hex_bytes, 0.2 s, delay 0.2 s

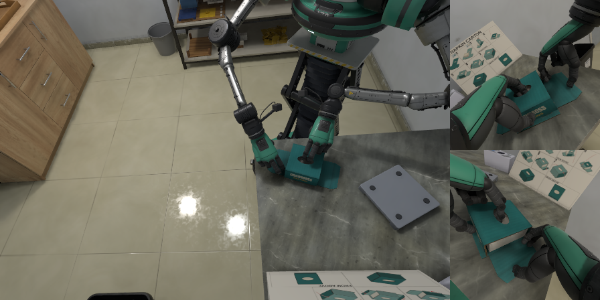R 93 816 471, 32 95 5, 25 -3 -97, 50, tips 18 16 124, 24 81 125, 7 83 124, -10 41 64, -21 39 58. L 202 788 482, -21 96 -18, 33 25 91, 40, tips 16 -21 124, 23 -76 125, 6 -75 124, -9 -41 59, -22 -41 54. Base. Camera 834, -10 83 54, 99 12 0

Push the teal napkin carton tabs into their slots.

8008008008008008006E880080080080080080080080080080080080080080080080080481286C7FD808BD9800800800800800800800800800800800800800800800800800800
